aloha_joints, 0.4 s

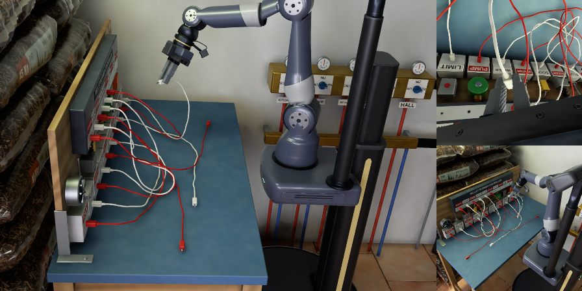R joints 21 16 86 27 62 -61, 522 -79 270, 42 26 -87, -52 86 1, 13. Torso joints 484. Base. Camera 448 1558 900, -7 -88 -47, -100 4 6
[0.361, 0.271, 1.495, 0.464, 1.087, -1.063, 0.12, 0.484, 0.000, 0.000, 0.000]

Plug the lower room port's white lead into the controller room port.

[0.283, 0.375, 1.338, 0.315, 0.990, -0.645, 0.00, 0.484, 0.000, 0.000, 0.000]
